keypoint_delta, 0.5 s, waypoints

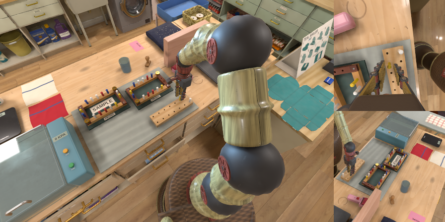R 83 755 552, 0 100 0, 46 0 -89, 27. Camera 841, 0 86 51, 100 0 0

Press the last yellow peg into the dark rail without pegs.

R499515500512499478489499523
